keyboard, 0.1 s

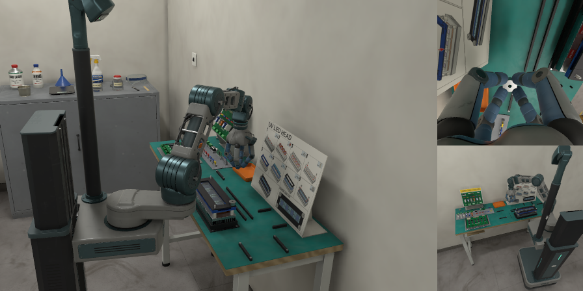R 103 675 1566, 0 100 0, -97 0 25, 17, tips 0 -18 157, 18 0 157, 0 18 158, -19 0 158. Base. Camera 792, 1 36 93, 100 -3 0

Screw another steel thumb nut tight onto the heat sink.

> a12 r7 s7 q9 x15 middle 0 0 -1 ring 0 0 -1
